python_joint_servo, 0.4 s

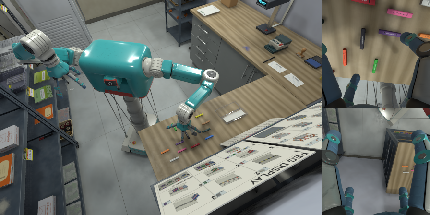R joints 128 32 -64 69 125 -115 -13, 353 -24 501, 0 0 -100, 0 100 0, 126, tips 0 -73 123, 72 0 123, 0 72 123, -72 0 123. L joints -14 80 17 122 -96 97 29, 284 497 116, 1 -1 -100, 100 8 1, 93, tips 0 55 124, 96 0 108, 0 -51 123, -96 0 108. Torso joints 524. Base. Camera 721 554 1027, -52 -21 -83, -26 96 -8
right.servo_j([2.234, 0.563, -1.121, 1.206, 2.188, -2.007, -0.219])
right.gripper.move(0.126)
right.move_thumb(0.000, -0.073, 0.123)
right.move_index(0.072, 0.000, 0.123)
right.move_middle(0.000, 0.072, 0.123)
right.move_ring(-0.072, 0.000, 0.123)
left.servo_j([-0.249, 1.404, 0.301, 2.129, -1.668, 1.687, 0.514])
left.gripper.move(0.093)
left.move_thumb(0.000, 0.055, 0.124)
left.move_index(0.096, 0.000, 0.108)
left.move_middle(0.000, -0.051, 0.123)
left.move_ring(-0.096, 0.000, 0.108)
torso.move(0.524)
base.move(0.000, 0.000, 0.000)

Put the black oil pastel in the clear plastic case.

left.servo_j([-0.325, 1.349, 0.323, 2.130, -1.733, 1.663, 0.695])
left.gripper.move(0.074)
left.move_thumb(0.000, 0.044, 0.124)
left.move_index(0.097, 0.000, 0.108)
left.move_middle(0.000, -0.042, 0.124)
left.move_ring(-0.097, 0.000, 0.108)
base.move(0.000, 0.000, 0.001)
